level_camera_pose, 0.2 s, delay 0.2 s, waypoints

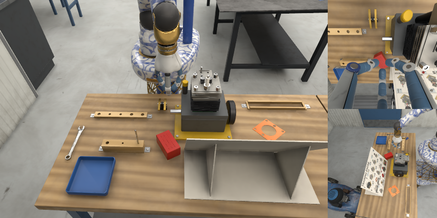R -3 489 601, 0 100 -1, 83 -1 -55, 18, tips 0 -17 146, 15 8 146, -15 9 146. Base. Camera 1450, -3 70 71, 100 4 0
R499622400500600499583499445018t500500500i500500500m500500500 B500500500

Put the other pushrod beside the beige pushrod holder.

R519614416501600500583499444018 B501500500
